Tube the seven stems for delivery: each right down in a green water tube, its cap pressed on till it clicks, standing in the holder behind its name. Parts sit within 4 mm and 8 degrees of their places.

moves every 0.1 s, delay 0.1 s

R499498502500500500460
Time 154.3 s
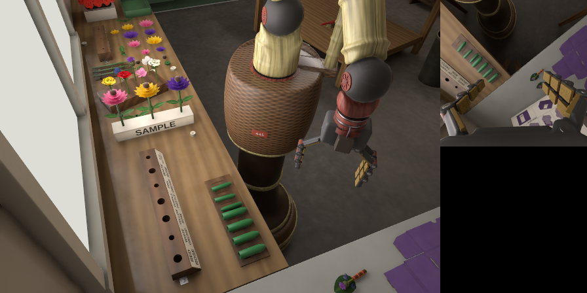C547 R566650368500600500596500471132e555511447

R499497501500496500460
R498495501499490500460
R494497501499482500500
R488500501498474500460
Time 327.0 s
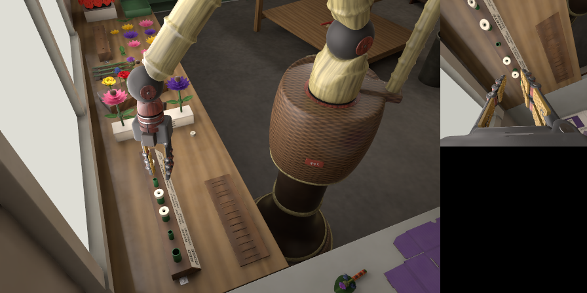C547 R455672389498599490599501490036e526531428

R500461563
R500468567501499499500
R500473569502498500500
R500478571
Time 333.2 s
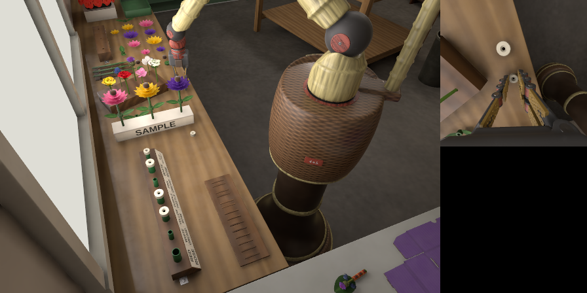C547 R451722564499600500600501505021e511579520

R500442487500498499500
R499435479500497499500
R500436471499497499500
R499440463499497499500
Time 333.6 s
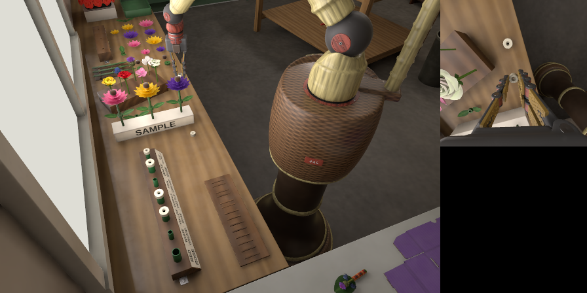C547 R451703560499600501600501507021e514562515

R499444458499497499500
R498448452499497499500
R498450448499497499500
R497455444499496500500
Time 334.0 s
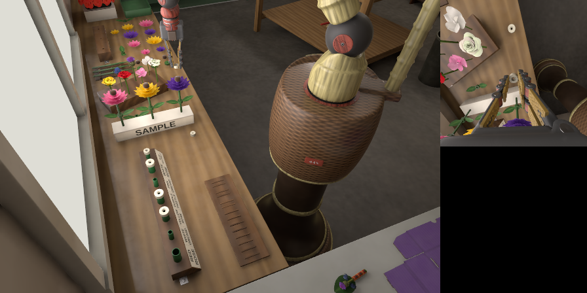C547 R450680545499600501599500511021e520543503

R497458441499496500500
R498463439499496499500
R497466437499497499500
R497471435499497499500
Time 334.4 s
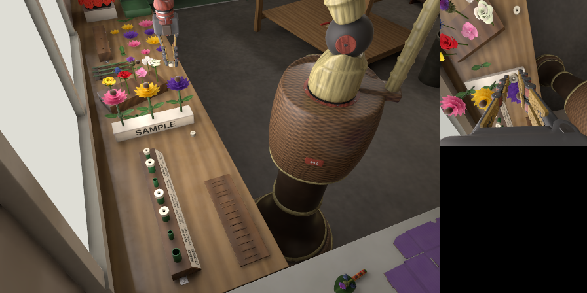C547 R449662519500600501599500517021e525530488

R497474434499497500500
R498479432499496500500
R497482432499496500500
R497487431499496499500
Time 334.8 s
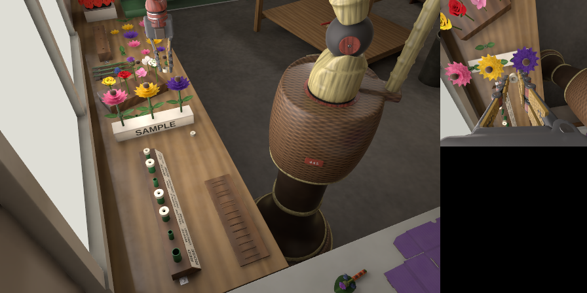C547 R448653493500600501598500521021e530522475

R497491431499497500500
R498497430499497500500
R498500431499496500500
R497504431499496500500
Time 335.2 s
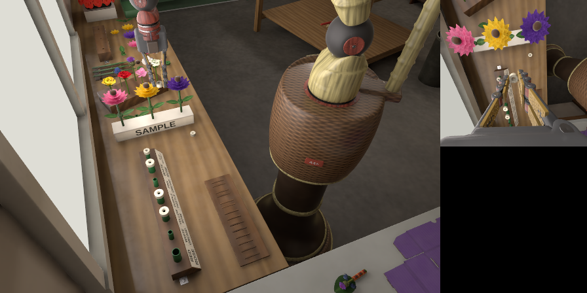C547 R446651469500600501597500525021e531520463

R497509432499496500500
R498516433499496500500
R498523435499496500500
R498530439499496500500
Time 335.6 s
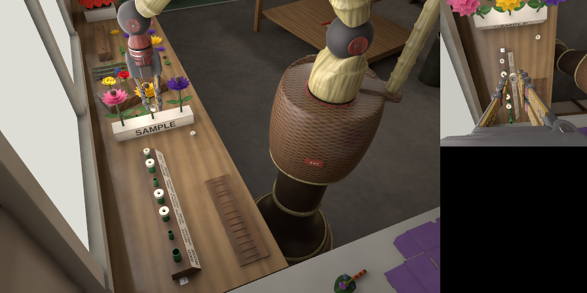C547 R445656438500600501595499531021e528522451

R498536443499496500500
R498542449499496501500
R499546456499497501500
R500547468499497501500
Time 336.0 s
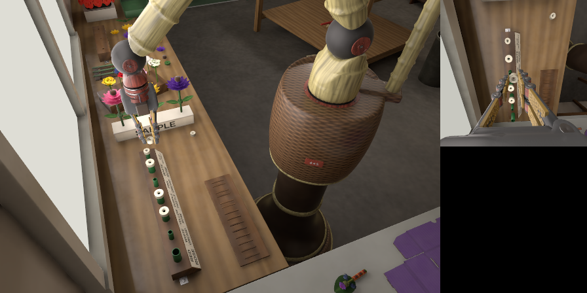C547 R443671416500600501593499536021e521531439

R501544479
R501536489499498501500
R501528494
R501520498499499500500
